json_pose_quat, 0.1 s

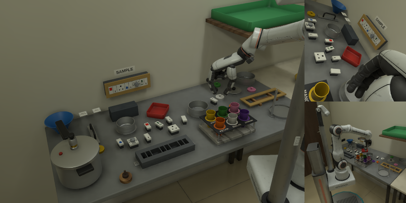R 464 260 194, -2 3 -100, 39 92 2, 28, tips 22 41 176, 34 90 178, 9 91 178, -14 57 94, -31 55 84. Base. Camera -692 509 842, 85 6 -52, 4 -100 -6
{"arm": {"position": [0.464, 0.260, 0.194], "rotation": [0.012, -0.197, -0.980, -0.012], "gripper": 0.028, "thumb": [0.022, 0.041, 0.176], "index": [0.034, 0.090, 0.178], "middle": [0.009, 0.091, 0.178], "ring": [-0.014, 0.057, 0.094], "little": [-0.031, 0.055, 0.084]}, "base": [0.000, 0.000, 0.000]}

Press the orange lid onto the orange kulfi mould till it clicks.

{"arm": {"position": [0.496, 0.231, 0.167], "rotation": [0.013, -0.197, -0.980, -0.009], "gripper": 0.019, "thumb": [0.022, 0.046, 0.176], "index": [0.034, 0.086, 0.178], "middle": [0.009, 0.087, 0.178], "ring": [-0.014, 0.057, 0.093], "little": [-0.030, 0.055, 0.084]}}
